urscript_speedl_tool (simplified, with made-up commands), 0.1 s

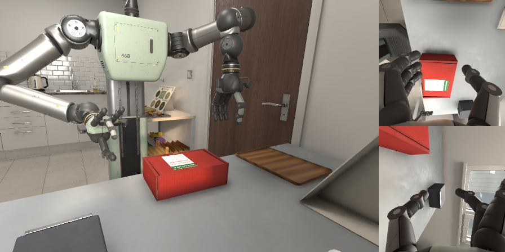R -207 186 536, 63 26 -73, 17 -97 -20, 52, tips 0 -36 145, 23 103 129, 0 34 147, -23 103 129. L 141 124 682, 3 100 -5, 44 -6 -90, 78, tips 0 49 145, 23 -47 146, 0 -47 147, -23 -47 147. Base. Camera 1146, 1 22 97, 100 -3 0

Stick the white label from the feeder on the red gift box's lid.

halt
